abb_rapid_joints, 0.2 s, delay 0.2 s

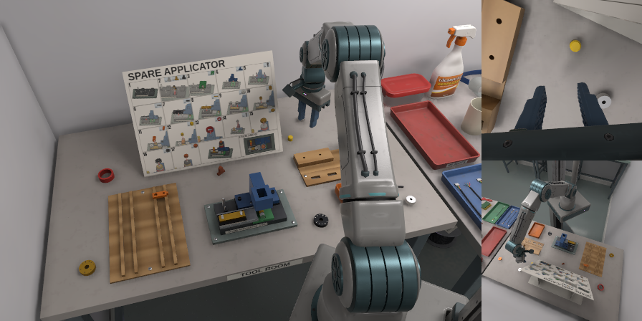R joints 64 54 0 73 0 53 -129, 343 -562 873, 0 1 -100, 91 -40 -1, 37. Torso joints 539. Base. Camera 102 371 1677, 31 -62 -72, -90 -43 -2
MoveAbsJ [63.5,54.3,0.4,73.2,-0.2,53.0,-129.3], vmax, fine, tool0;
g_MoveTo 36.7;
Set_torso [538.7];
Set_base [0.0,0.0,0.0];

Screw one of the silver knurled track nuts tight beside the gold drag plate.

MoveAbsJ [63.6,70.1,1.5,44.3,-1.3,65.4,-132.3], vmax, fine, tool0;
g_MoveTo 40.7;
Set_base [0.1,0.0,0.0];
